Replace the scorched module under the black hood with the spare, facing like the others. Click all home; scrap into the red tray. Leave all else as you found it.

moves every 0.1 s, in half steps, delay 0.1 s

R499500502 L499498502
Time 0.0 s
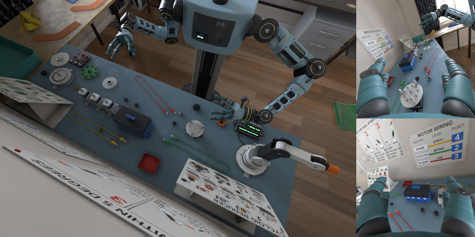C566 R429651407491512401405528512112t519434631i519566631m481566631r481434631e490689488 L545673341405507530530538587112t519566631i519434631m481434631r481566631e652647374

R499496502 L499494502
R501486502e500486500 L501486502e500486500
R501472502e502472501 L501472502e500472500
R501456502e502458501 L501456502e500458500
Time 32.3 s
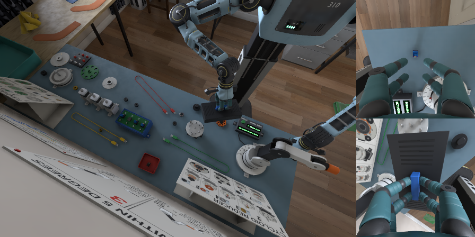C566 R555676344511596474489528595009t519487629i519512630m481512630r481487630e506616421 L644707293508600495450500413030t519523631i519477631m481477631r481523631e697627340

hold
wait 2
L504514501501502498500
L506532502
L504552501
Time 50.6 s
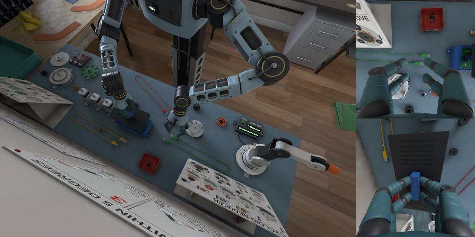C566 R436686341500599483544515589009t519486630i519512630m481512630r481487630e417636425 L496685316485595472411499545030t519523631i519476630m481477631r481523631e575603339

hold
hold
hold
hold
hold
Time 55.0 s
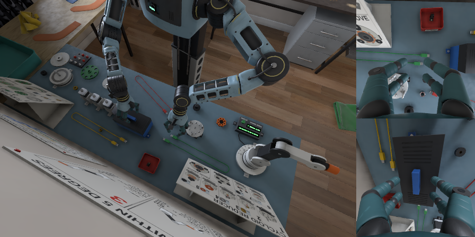C566 R435692343498598479546519587059t519462630i519538630m481538631r481463631e416639428 L496684317485595472411499545030t519523631i519476630m481477631r481523631e575603339

R494432592489500501500
R492438604487500501500
R493446600487500501500
R494458581491500502500
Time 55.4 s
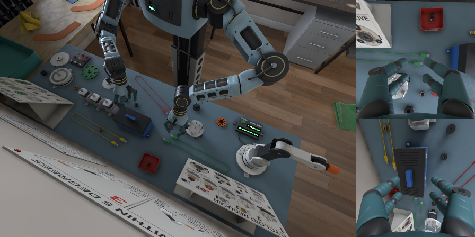C566 R435679356497596472546526585060t519462631i519538631m481538631r481462631e409642442 L496684317485595472411499545030t519523631i519476630m481477631r481523631e575603339

R496470561494500500500
R497482534
R500492516
hold
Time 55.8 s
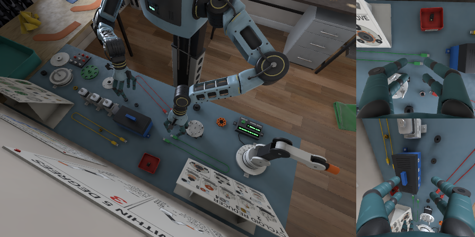C566 R434673368497594466546531583060t519462631i519538631m481538631r481462631e404643452 L496684317485595472411499545030t519523631i519476630m481477631r481523631e575603339

hold
hold
hold
hold
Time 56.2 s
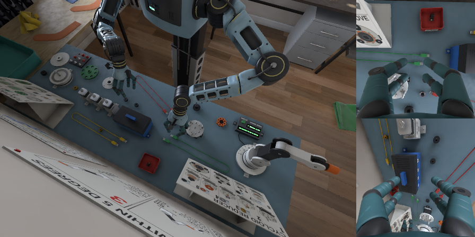C566 R434673368497594467546531583060t519462631i519538631m481538631r481462631e404643453 L496684317485595472411499545030t519523631i519476630m481477631r481523631e575603339

hold
hold
hold
hold
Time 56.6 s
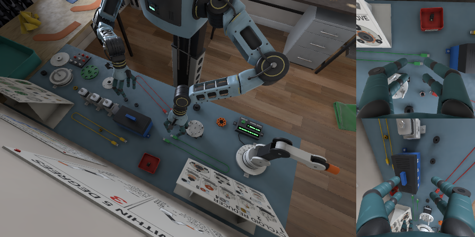C566 R434673368497594467546531584060t519462631i519538631m481538631r481462631e404643453 L496684317485595472411499545030t519523631i519476630m481477631r481523631e575603339

done
